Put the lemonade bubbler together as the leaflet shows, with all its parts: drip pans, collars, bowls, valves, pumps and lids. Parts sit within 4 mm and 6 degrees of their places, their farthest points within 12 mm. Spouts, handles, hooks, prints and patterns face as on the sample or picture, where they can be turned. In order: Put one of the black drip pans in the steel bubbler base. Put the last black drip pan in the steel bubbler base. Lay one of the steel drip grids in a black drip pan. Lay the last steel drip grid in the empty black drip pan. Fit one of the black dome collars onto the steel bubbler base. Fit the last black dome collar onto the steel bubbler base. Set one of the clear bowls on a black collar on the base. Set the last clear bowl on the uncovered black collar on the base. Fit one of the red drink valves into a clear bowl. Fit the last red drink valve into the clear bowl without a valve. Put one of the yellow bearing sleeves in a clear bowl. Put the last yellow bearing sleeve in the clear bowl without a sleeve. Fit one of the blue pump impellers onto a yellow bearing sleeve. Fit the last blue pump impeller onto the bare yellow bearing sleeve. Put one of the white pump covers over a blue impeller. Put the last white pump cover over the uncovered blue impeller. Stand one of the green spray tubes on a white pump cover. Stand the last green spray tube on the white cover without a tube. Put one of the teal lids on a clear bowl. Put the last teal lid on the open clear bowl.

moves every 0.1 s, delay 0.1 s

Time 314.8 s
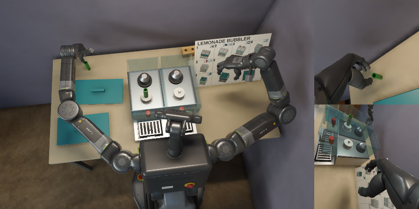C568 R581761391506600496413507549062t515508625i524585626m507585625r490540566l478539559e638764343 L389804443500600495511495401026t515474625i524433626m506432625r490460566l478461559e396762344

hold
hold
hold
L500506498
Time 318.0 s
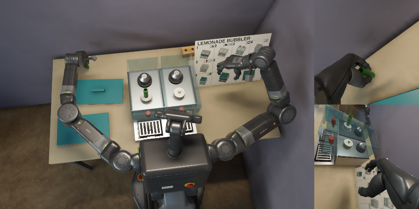C568 R581760391506600497413507549062t515508625i524585626m507585625r490540566l478539559e638764343 L389820442500600495511495401014t515468624i525439626m506438625r490459557l479459552e394768342

hold
hold
Lr500498499
L501499499
L502499499
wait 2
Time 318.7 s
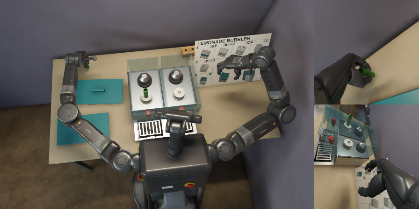C568 R581760391506600497413507549062t515508625i524585626m507585625r490540566l478539559e638764343 L390820442500600495511495401014t515468624i525439626m506438625r490457556l478458551e394768342

hold
L506493499t502485495i498509497m500507497r500500501
L515485499500501500500t503478493i497513496m499511496
L527474498500503500500t503477492
L536466498500503500500r500500499
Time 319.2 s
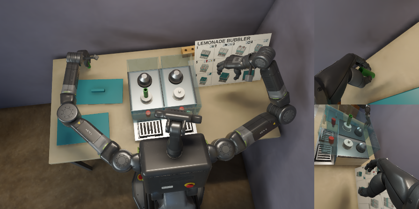C568 R581760391506600497413507549062t515508625i524585626m507585625r490540566l478539559e638764343 L395815442500600495509495401013t515467624i525440626m506438625r490457557l478458551e394766342

L541461498501504500500i497513495m500511495
L543459497500504499500e507479504
L542460495500504499500
L543460494500504500500
